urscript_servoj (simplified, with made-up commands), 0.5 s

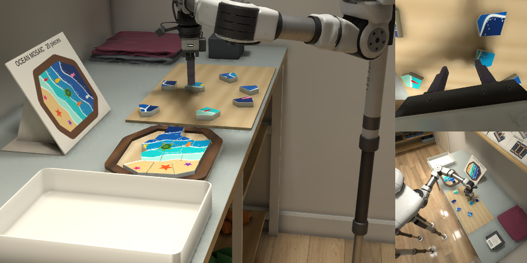R joints -19 102 90 107 78 87 -79, 631 -276 69, -1 1 -100, -16 -99 -1, 63. Torso joints 550. Base. Camera 939 1526 626, -16 -91 -37, -98 18 -2
servoj([-0.3288, 1.7774, 1.5644, 1.8674, 1.3632, 1.5260, -1.3757])
rq_move(109)
set_torso([0.550])
set_base([0.000, 0.000, 0.0000])

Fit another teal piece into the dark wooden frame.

servoj([-0.1701, 1.7461, 1.5928, 1.8067, 1.3997, 1.5166, -1.1788])
set_base([0.000, 0.000, 0.0001])
